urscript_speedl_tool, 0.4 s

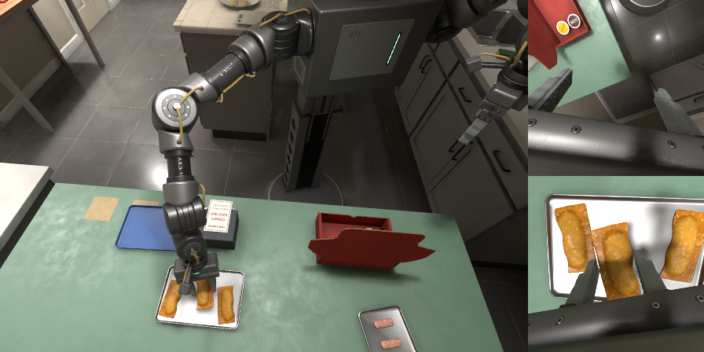R -161 820 185, 6 94 -34, -98 0 -18, 48. L 510 442 471, 0 100 0, 68 0 73, 110. Base. Camera 866, 1 81 58, 100 -2 0

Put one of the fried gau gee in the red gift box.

speedl(in_tool([-0.050, -0.243, -0.089, -0.02, -0.01, 0.13]), a=5) # right
rq_move(146) # right
speedl(in_tool([0.000, 0.000, 0.000, 0.00, 0.00, 0.00]), a=5) # left
rq_move(0) # left
set_base([0.000, 0.000, 0.000])
